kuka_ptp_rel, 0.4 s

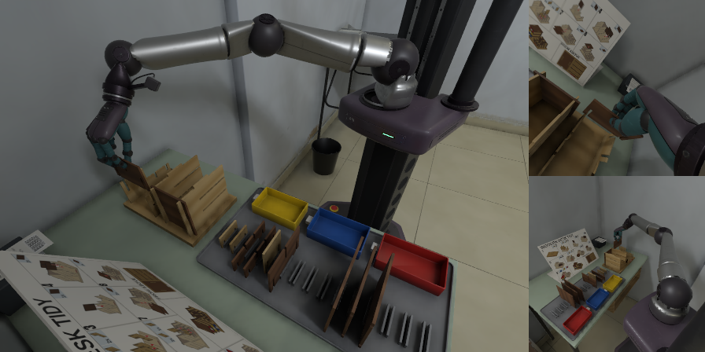R joints 45 78 71 32 -40 63 -47, 742 -258 185, 1 4 -100, 90 43 3, 0, tips 15 40 124, 20 56 125, 4 55 124, -10 40 66, -21 39 60. Torso joints 682. Base. Camera 767 361 558, -44 -61 -66, -79 61 -5

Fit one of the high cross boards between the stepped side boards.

PTP_REL {A1 0.06, A2 -0.04, A3 -0.10, A4 0.21, A5 0.07, A6 -0.14, A7 0.07}
GRIP(0.0)
